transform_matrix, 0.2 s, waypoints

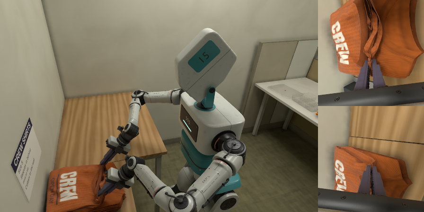R 570 -127 881, 65 0 -76, -76 0 -65, 5. L 590 64 874, 64 -15 -75, -76 0 -65, 9. Base. Camera 532 766 1771, -25 -82 -52, -96 28 2
right matrix: 0.003 -0.759 0.651 0.570 -1.000 0.000 0.004 -0.127 -0.003 -0.651 -0.759 0.881; gripper: 0.005
left matrix: -0.102 -0.760 0.642 0.590 -0.988 0.002 -0.154 0.064 0.116 -0.650 -0.751 0.874; gripper: 0.009
base: 0.000 0.000 0.000

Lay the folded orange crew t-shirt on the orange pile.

right matrix: 0.003 -0.779 0.627 0.560 -1.000 -0.004 0.000 -0.127 0.002 -0.627 -0.779 0.871; gripper: 0.000
left matrix: -0.090 -0.777 0.623 0.581 -0.989 -0.003 -0.147 0.063 0.117 -0.629 -0.768 0.866; gripper: 0.005
